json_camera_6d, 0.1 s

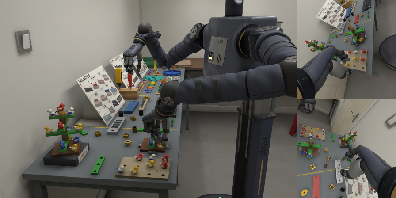R -70 -143 1268, 3 95 30, -66 25 -71, 38, tips 15 20 124, 24 73 125, 6 73 126, -10 41 66, -21 39 60. L 41 140 880, 4 95 31, 47 25 -85, 26, tips 15 -26 125, 23 -67 125, 6 -68 125, -10 -40 66, -21 -39 60. Base. Camera 1374, -3 -95 -31
{"right": {"position": [-0.070, -0.143, 1.268], "rotation": [0.748, 0.177, -0.640, -0.663, 0.249, -0.706], "gripper": 0.038, "thumb": [0.015, 0.020, 0.124], "index": [0.024, 0.073, 0.125], "middle": [0.006, 0.073, 0.126], "ring": [-0.010, 0.041, 0.066], "little": [-0.021, 0.039, 0.060]}, "left": {"position": [0.041, 0.140, 0.880], "rotation": [0.883, -0.178, 0.434, 0.467, 0.253, -0.847], "gripper": 0.026, "thumb": [0.015, -0.026, 0.125], "index": [0.023, -0.067, 0.125], "middle": [0.006, -0.068, 0.125], "ring": [-0.010, -0.040, 0.066], "little": [-0.021, -0.039, 0.060]}, "base": [0.000, 0.000, 0.000]}

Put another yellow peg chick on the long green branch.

{"right": {"position": [-0.080, -0.161, 1.289], "rotation": [0.718, 0.196, -0.668, -0.695, 0.242, -0.677], "gripper": 0.038, "thumb": [0.015, 0.020, 0.124], "index": [0.024, 0.073, 0.125], "middle": [0.006, 0.074, 0.126], "ring": [-0.010, 0.041, 0.066], "little": [-0.021, 0.039, 0.060]}, "left": {"position": [0.030, 0.156, 0.907], "rotation": [0.946, -0.135, 0.296, 0.323, 0.277, -0.905], "gripper": 0.027, "thumb": [0.015, -0.026, 0.125], "index": [0.024, -0.068, 0.126], "middle": [0.006, -0.067, 0.125], "ring": [-0.010, -0.040, 0.066], "little": [-0.022, -0.039, 0.059]}, "base": [0.000, 0.000, 0.000]}
